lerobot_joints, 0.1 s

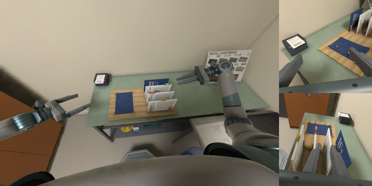R joints 19 41 8 90 -78 98 -70, 563 -350 239, 15 87 -46, 99 -15 5, 26. L joints 35 83 -73 120 29 5 -143, 525 319 192, 64 -65 -42, -70 -72 6, 128. Torso joints 820. Base. Head -8 53. Camera 128 -10 737, 60 -8 -80, -14 -99 0
{"right_j1.pos": 19.4, "right_j2.pos": 40.7, "right_j3.pos": 7.6, "right_j4.pos": 90.5, "right_j5.pos": -78.1, "right_j6.pos": 97.8, "right_j7.pos": -69.7, "right_grip.pos": 21, "left_j1.pos": 35.4, "left_j2.pos": 83.2, "left_j3.pos": -73.1, "left_j4.pos": 120.1, "left_j5.pos": 28.8, "left_j6.pos": 4.6, "left_j7.pos": -142.9, "left_grip.pos": 100, "t1.pos": 820.0, "forward.pos": 0.0, "left.pos": 0.0, "turn_left.pos": 0.0, "pan.pos": -8.0, "tilt.pos": 52.9}

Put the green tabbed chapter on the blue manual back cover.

{"right_j1.pos": 21.2, "right_j2.pos": 41.4, "right_j3.pos": 4.7, "right_j4.pos": 87.1, "right_j5.pos": -78.0, "right_j6.pos": 97.7, "right_j7.pos": -72.1, "right_grip.pos": 21, "left_j1.pos": 52.6, "left_j2.pos": 83.0, "left_j3.pos": -91.1, "left_j4.pos": 118.8, "left_j5.pos": 16.6, "left_j6.pos": 6.6, "left_j7.pos": -131.6, "left_grip.pos": 100, "t1.pos": 820.4, "forward.pos": 0.0, "left.pos": 0.2, "turn_left.pos": 0.0, "pan.pos": -8.0, "tilt.pos": 52.9}
